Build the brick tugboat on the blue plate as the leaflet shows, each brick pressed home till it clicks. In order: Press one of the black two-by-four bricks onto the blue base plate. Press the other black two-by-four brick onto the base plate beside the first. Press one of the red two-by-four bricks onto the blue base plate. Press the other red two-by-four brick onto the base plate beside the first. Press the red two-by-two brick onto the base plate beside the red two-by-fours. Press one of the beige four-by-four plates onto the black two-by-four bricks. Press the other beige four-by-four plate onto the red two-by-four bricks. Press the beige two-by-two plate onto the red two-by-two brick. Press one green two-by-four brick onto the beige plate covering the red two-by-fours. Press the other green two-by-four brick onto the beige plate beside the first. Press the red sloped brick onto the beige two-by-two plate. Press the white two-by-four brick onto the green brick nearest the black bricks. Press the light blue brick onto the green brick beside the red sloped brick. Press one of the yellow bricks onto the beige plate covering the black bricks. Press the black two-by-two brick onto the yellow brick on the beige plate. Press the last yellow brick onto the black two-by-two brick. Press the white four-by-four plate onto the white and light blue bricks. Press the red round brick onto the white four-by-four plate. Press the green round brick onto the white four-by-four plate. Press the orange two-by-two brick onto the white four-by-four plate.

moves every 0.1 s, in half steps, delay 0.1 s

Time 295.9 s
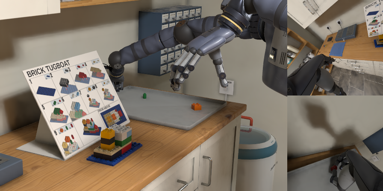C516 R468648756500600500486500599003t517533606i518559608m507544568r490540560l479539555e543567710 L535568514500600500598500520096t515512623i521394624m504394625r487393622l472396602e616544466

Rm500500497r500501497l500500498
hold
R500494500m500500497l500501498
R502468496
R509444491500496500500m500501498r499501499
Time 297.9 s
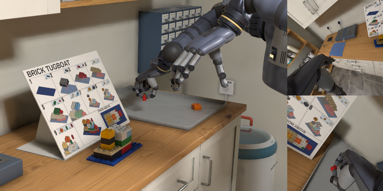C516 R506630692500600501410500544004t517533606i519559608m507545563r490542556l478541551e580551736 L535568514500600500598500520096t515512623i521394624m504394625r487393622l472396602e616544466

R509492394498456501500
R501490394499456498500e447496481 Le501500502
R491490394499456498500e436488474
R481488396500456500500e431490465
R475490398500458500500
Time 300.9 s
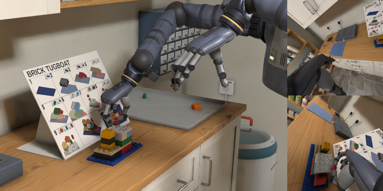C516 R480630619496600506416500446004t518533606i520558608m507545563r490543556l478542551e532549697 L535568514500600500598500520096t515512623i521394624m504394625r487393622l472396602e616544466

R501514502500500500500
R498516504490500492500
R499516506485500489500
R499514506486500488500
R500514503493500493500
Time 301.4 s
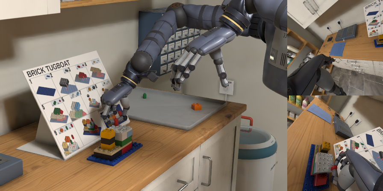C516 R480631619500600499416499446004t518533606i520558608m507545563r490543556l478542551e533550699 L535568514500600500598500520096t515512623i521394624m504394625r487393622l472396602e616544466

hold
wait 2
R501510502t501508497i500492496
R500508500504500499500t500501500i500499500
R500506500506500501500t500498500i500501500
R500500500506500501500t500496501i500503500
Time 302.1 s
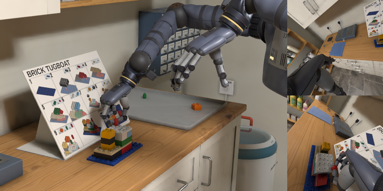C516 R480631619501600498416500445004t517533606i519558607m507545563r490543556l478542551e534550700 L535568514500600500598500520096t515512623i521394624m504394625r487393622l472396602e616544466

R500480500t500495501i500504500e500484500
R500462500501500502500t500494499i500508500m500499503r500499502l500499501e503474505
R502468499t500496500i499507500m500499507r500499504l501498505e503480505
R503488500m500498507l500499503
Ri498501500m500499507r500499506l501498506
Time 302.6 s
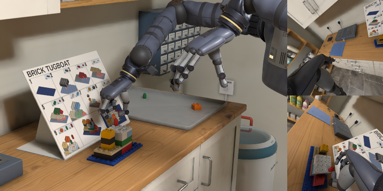C516 R480626619500600500416500445014t517526606i519566608m507544566r490542558l478541552e534546700 L535569514500600500598500520096t515512623i521394624m504394625r487393622l472396602e616544466

Rt500501500m499500505
Rr500499505
Rr500499503l500500502
R504490509500504500500t499497500i499503500m500500501r500500502
R512472528500512500500r500500501
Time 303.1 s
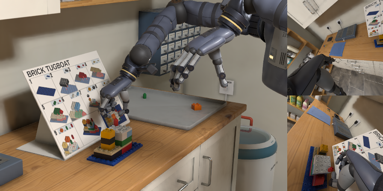C516 R480625620500600500416500445014t517526607i517568608m506543573r490540565l478539558e534546700 L535568514500600500598500520096t515512623i521394624m504394625r487393622l472396602e616544466

R523468554500522500500i500503500l501500501
R533482582500532500500
R539500597500540500500
R540510602500542500500e557508560
R537514598502540499500
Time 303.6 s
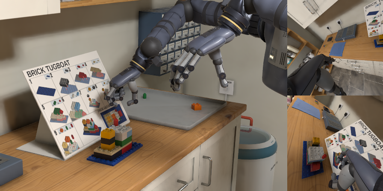C516 R487620636499600500406499467019t516523607i517571608m506543574r490540566l479539560e544546714 L535568514500600500598500520096t515512623i521394624m504394625r487393622l472396602e616544466

R535512598500540497500
R534512601499542498500
R535514602500542500500
R534514604502540499500e565508540
R530512601502540499500
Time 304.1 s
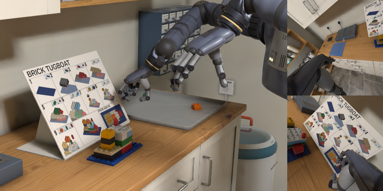C516 R497624664500600499400500506019t516523607i517571608m506543574r490540566l479539560e562550728 L535568514500600500598500520096t515512623i521394624m504394625r487393622l472396602e616545466

R527514601502542499500
R526516604502542499500
R522512604500542500500
R520512605500542500500
R518512605502540499500
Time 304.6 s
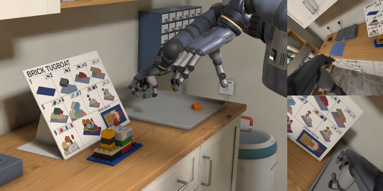C516 R504628692500600499410500543019t516523607i517571608m506543574r490540566l479539560e580552737 L535568514500600500598500520096t515512623i521394624m504394625r487393622l472396602e616544466

R515514605502540499500
R513514606500542500500
R510512605500542500500
R506512606502542499500
R503514605502542499500e507504500
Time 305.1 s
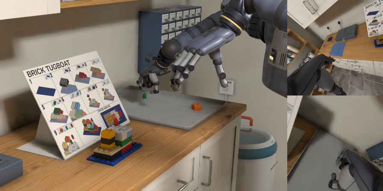C516 R509631724500600499436501577019t516523607i517571608m506543574r490540566l479539560e592553739 L535568514500600500598500520096t515512623i521394624m504394625r487393622l472396602e616544466

R499512606501540502500e499504498
R494512607501540502500e488502496
R491512606502540499500e474498494
R489514603502538499500
R489516588501534502500
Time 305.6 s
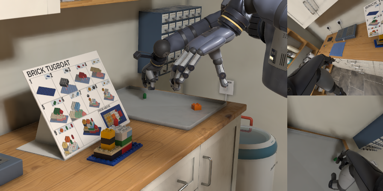C516 R508635753500600499470501595019t516523607i517571608m506543574r490540566l479539560e587553738 L535568514500600500598500520096t515512623i521394624m504394625r487393622l472396602e616544466

R490522566501526502500
R492518540502516499500
R497508517
hold
R502500499501500502500
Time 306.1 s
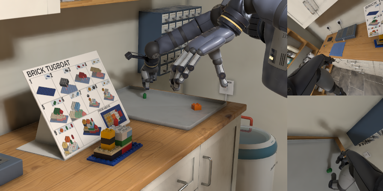C516 R506639766501600500487500599019t516523607i517571608m506543574r490540566l479539560e581553737 L535568514500600500598500520096t515512623i521394624m504394625r487393622l472396602e616544466

hold
hold
R499526498t501505500i500495500
R500548497
R502546499
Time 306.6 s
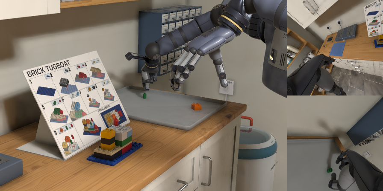C516 R506643765500600500487500599016t517525607i517569608m506543574r490540566l479539560e578553736 L535568514500600500598500520096t515512623i521394624m504394625r487393622l472396602e616544466

R502528499i500495500
R503512500i501495500
Rt500501500i501495500
R500500500t500503500i501495500
Rt500504500i500495500
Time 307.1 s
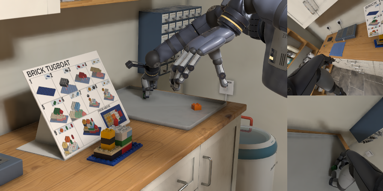C516 R506648765500600500487500599010t517529607i518563608m506543574r490540566l479539560e576554735 L535568514500600500598500520096t515512623i521394624m504394625r487393622l472396602e616544466

Ri500495500
Ri500497500
Rt500501498i500497498l500500499
Rt501504497i501495497m500500497r500500497l500500498
Rt501507496i502493495l501500497
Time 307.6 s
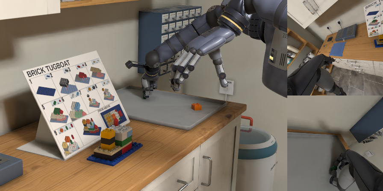C516 R506648765500600500487500599005t517531607i518558608m506543574r490540566l479539559e576554735 L535568514500600500598500520096t515512623i521394624m504394625r487393622l472396602e616544466

Rm500500497r500500497
R499494498t500507497i501492496m500500497r500500497l501501497
R499468496500498500500m500500497r500500497
R502442486500494500500i501491496m500500497l500500498
R507440454500482500500m500500497r500500497l500500498
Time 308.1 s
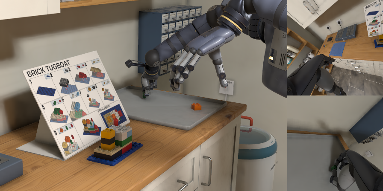C516 R506646765500600500486500599003t518533606i518559608m506543569r490540561l479540555e578554736 L535568514500600500598500520096t515512623i521394624m504394625r487393622l472396602e616544466

R510454420500470500500
R509470401500464500500m500500497r500501497l500501498
R508482397499462498500
R507488395499460498500
R504490394500460500500m500501498r500501498l500501499
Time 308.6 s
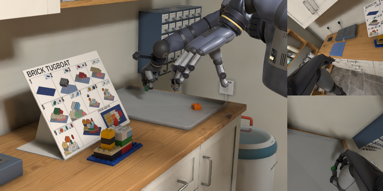C516 R508634744500600500460500592003t518533606i518558608m506543565r490541558l479540553e589553739 L535568514500600500598500520096t515512623i521394624m504394625r487393622l472396602e616544466

R501488394500460500500
R501488394497460500500
R501488394497460500500m500501499r499501499l500501499
R499488394500460500500
R496488393500460500500
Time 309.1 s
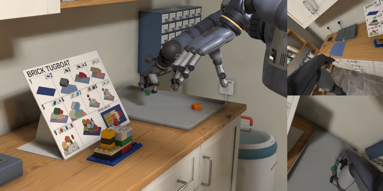C516 R508631712500600500426499568004t518533606i518558608m506545563r490542556l478542551e588552739 L535568514500600500598500520096t515512623i521394624m504394625r487393622l472396602e616544466

R492488395499460498500
R490486395499460498500
R490486395498460501500
R490486395498460501500e445496480
R488488396499460498500e438494478
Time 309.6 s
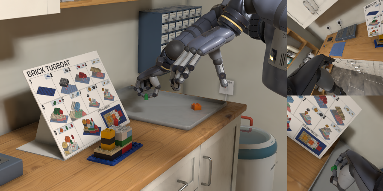C516 R506627686500600500408500539004t518533606i518558608m506545562r490542556l478542551e578553736 L535568514500600500598500520096t515512623i521394624m504394625r487393622l472396602e616544466

R485486395500460500500e433492471
R482486395500460500500
R481486396500460500500
R481488396497460500500
R479486397497462500500e435490453
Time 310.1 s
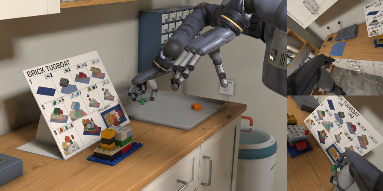C516 R501624655500600501400500498004t518533606i518558608m506545562r490542556l478542551e557551725 L535568514500600500598500520096t515512623i521394624m504394625r487393622l472396602e616544466

R478486398500462500500e435486446 Le503496500
R475486398500460500500e437488442
R472490397498460501500e443490440 Le496506501
R470496399498462501500
R473510406500464500500
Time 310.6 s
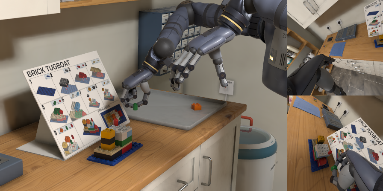C516 R494620627500600500408500462004t518533606i518558608m506545562r490542556l478542551e539548708 L535568514500600500598500520096t515512623i521394624m504394625r487393622l472396602e616544466

R481524431498472501500
R490536461498484501500
R495526486
hold
hold
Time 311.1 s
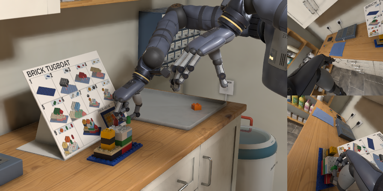C516 R491626614500600501416500446004t518533606i518558608m506545562r490542556l478542551e534551700 L535568514500600500598500520096t515512623i521394624m504394625r487393622l472396602e616544466

hold
R503508500490500507500
R506514501482500513500
R506516505487500509500
R503512505
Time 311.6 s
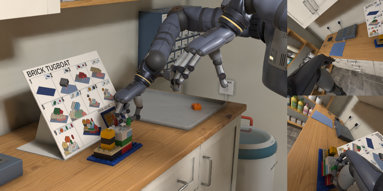C516 R491628613494600492416491447004t518533606i518558608m506545562r490542556l478542551e537556704 L535568514500600500598500520096t515512623i521394624m504394625r487393622l472396602e616544466

Rt500506498i502490495r500501500
hold
hold
R500502500
R500502500t501508496i502490493
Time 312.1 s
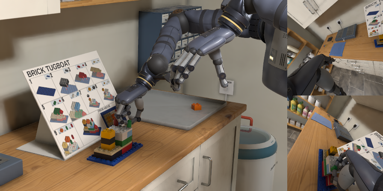C516 R491629614494599492416490447004t517533607i518558608m506545562r490543556l478542551e537556704 L535568514500600500598500520096t515512623i521394624m504394625r487393622l472396602e616544466

R502508499504500502500t501513493i503485490m500500501
R502512499509502506500t501514493
R503516498513502508500e488504479
R503516498513500508500t502514493
R503518500503500500500
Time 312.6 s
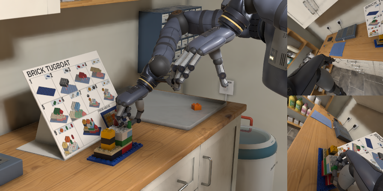C516 R491630614489599498416490447004t516533606i519558608m506545563r490543556l478542551e535556701 L535568514500600500598500520096t515512623i521394624m504394625r487393622l472396602e616544466

R501516502489498491500
R501516504484498487500
R499516506486498488500
R501514504493500493500
R501512502
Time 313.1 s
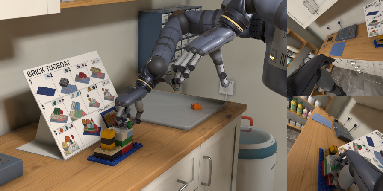C516 R491631614495599490416490447004t517533606i519558608m506545563r490543556l478542551e537557704 L535568514500600500598500520096t515512623i521394624m504394625r487393622l472396602e616544466

hold
hold
R501510502503500500500t501507497i501492496
R502508499t499500500i500499500
R502506499504500502500t500498500i500501500
R502500499504500502500t500497500i500503500
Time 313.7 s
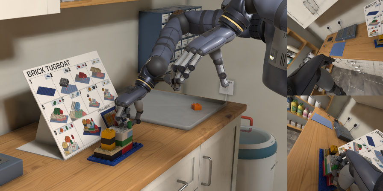C516 R491631614495599490416490447004t516533606i519559608m506545563r490543556l478542551e537557704 L535568514500600500598500520096t515512623i521394624m504394625r487393622l472396602e616544466

R500478500t501495500i500504500
R500458500t500493501i499508500m500499503r500499502l500499501
R501466502t500496500m500499506r501497503l501498505
Rm500498507r500499505l500498503
R500498500i499501500m500499507r500499503l501498505
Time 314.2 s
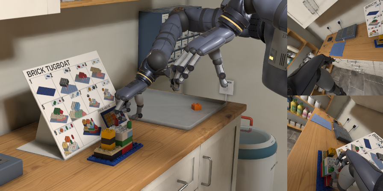C516 R491625614494599491416490447015t517526607i518566608m506544566r490542557l478541552e537554705 L535568514500600500598500520096t515512623i521394624m504394625r487393622l472396602e616544466

Rm500500505r499501505l500500503
Rr500499505
Rr500499505l500500502
R507490510500504500500t500492501i499509500m500500501e502486503
R516472526502512499500t499491501i498511500e513482518
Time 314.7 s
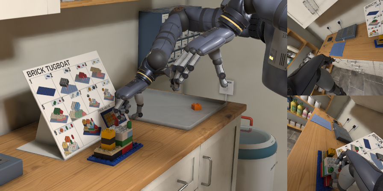C516 R491625614494599491416490447015t517526606i517567608m506544573r490540565l478540557e537554705 L535568514500600500598500520096t515512623i521394624m504394625r487393622l472396602e616544466

R526468550502522499500l501500501e529490538
R538482576502532499500t499495500e545496557
R544498594502538499500
R542508598502540499500l500499501
R539514597503540498500
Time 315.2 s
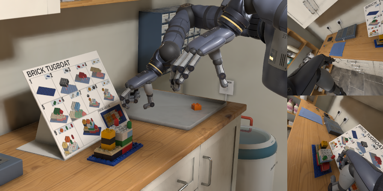C516 R500620632493600494405491471031t516516607i516578608m506544574r490540566l479540559e550553719 L535568514500600500598500520096t515512623i521394624m504394625r487393622l472396602e616544466

R536516597502540496500
R535516598502540496500
R536516600503540498500
R536516600502540499500
R535514598500540497500
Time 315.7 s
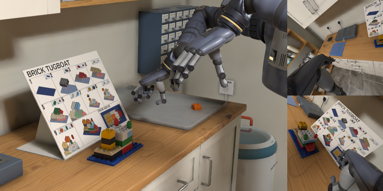C516 R510625659493600498401494509031t516515607i516578608m506544574r490540566l478539560e568554732 L535568514500600500598500520096t515512623i521394624m504394625r487393622l472396602e616544466

R536514597500540497500
R536514597502540496500
R541516596502540496500
R544514594500542497500
R548514593500542497500
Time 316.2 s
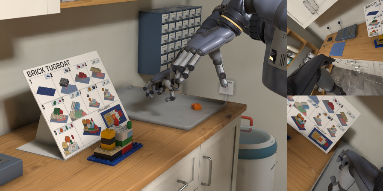C516 R519628683495600500409496542031t516515607i516578608m506544574r490540566l478539560e584553738 L535568514500600500598500520096t515512623i521394624m504394625r487393622l472396602e616544466

R552514591500540497500e576492510 Le500498500
R555514589500540497500e575492509
R560514585499540498500e576492503
R568516579500540497500e574490502
R572514574500540497500
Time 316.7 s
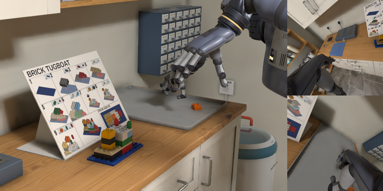C516 R534632708498600501432498573031t516515607i516578608m506544574r490540566l478539560e605550740 L535568514500600500598500520096t515512623i521394624m504394625r487393622l472396602e616544466

R575514569499538498500
R581514563499536498500
R574518550499532498500e560490487
R557524536500524497500e536500492
R532520521500514497500e515500497
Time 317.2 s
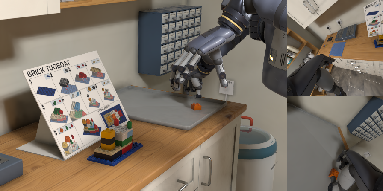C516 R556637726499600500463500593031t516515607i516578608m506544574r490540566l478539560e626547738 L535568514500600500598500520096t515512623i521394624m504394625r487393622l472396602e616544466

R511510509
R501502502
R500500500500500500500
hold
R502512499t501505500i501495500
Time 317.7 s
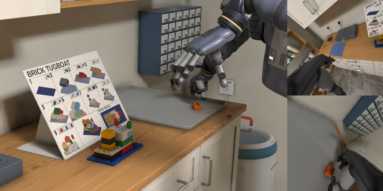C516 R559639728500600500467500594031t516515607i516578608m506544574r490540566l478539560e626546737 L535568514500600500598500520096t515512623i521394624m504394625r487393622l472396602e616544466

R503536498500498500500
R502546499500496500500e458500510
R500536500t500503500i500495500e461498508
R502520499t500503500i500495500e473498504
R502508499t500502499i500495500
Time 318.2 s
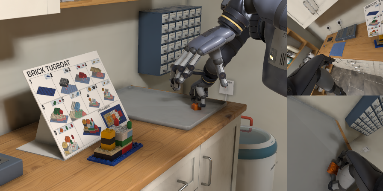C516 R560647728500600500465500594023t516520607i517573608m506544574r490540566l478539560e619547739 L535568514500600500598500520096t515512623i521394624m504394625r487393622l472396602e616544466

Rt501502499i501495500
Rt501502500i501495500
Rt501503500i501495500
Rt500501499i500498498
Rt500506498i501495497m500500497r500500497l501501498
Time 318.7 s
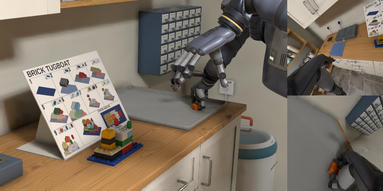C516 R560648728500600500465500594017t517523607i518566608m506544574r490540566l478539560e618547739 L535568514500600500598500520096t515512623i521394624m504394625r487393622l472396602e616544466

Rt500510496i501491495
Rt500510497m500500497r500500497l501501497
Rt501511496i502488495m500500497r500500497l501500497
Rm500500497r500500497
R499482498t500511496i502488495m500500497r500500497l500500498
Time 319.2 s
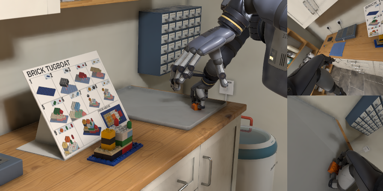C516 R560648728500600500465500594016t517525607i517567608m506544570r490540562l479540556e618547739 L535568514500600500598500520096t515512623i521394624m504394625r487393622l472396602e616544466

R495452496m500500497r500500497l500500498
R479438481500496500500
R451446458500490500500m500500497r500501497l500501498
R429464440500486500500
R422478430500486500500m500500497l500501498
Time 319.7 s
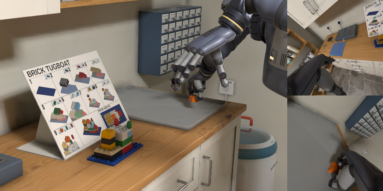C516 R555637723500600500462500593016t517525607i517567608m506544566r490540559l479540553e620545739 L535568514500600500598500520096t515512623i521394624m504394625r487393622l472396602e616544466

R423484425500484500500
R428486421500484500500m500501498r500501499l500501499
R435484418500484500500
R439484416500484500500
R439484413498484501500r499501499
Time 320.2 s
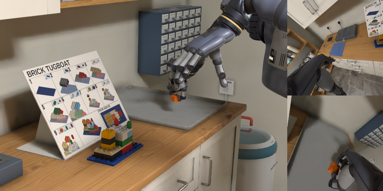C516 R535632703500600500449500586016t517525607i517567608m506544563r490541557l478541551e593552740 L535568514500600500598500520096t515512623i521394624m504394625r487393622l472396602e616544466

R441486412498484501500
R444486410500484500500e394504460
R447484407500484500500
R450482408500484500500
R453484406500484500500
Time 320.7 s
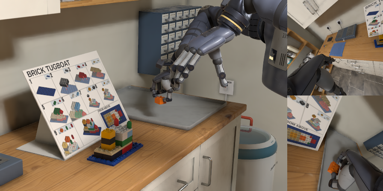C516 R517627676500600500435500576016t517525607i517567608m506545563r490542556l478542551e559554727 L535568514500600500598500520096t515512623i521394624m504394625r487393622l472396602e616544466

R453484406500484500500
R453486406498484501500e423496429
R455486405498484501500
R455484405500484500500
R455484405500484500500
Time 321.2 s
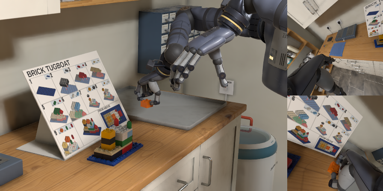C516 R505623650500600500425500566016t517525607i517567608m506545563r490542556l478542551e539554707 L535568514500600500598500520096t515512623i521394624m504394625r487393622l472396602e616544466

R455484405498484501500
R455486405498482501500e455492419
R453490406500482500500
R450494408500484500500
R450498408498484501500
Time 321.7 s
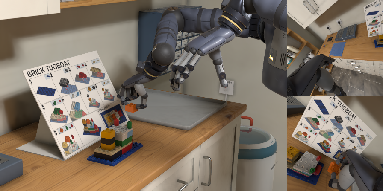C516 R492620624500600500415500553016t517525607i517567608m506545563r490542556l478542551e527554686 L535568514500600500598500520096t515512623i521394624m504394625r487393622l472396602e616544466

R455504422498486501500
R466512441498490501500
R479514466498494501500e492502464
R492508489e497498485
hold
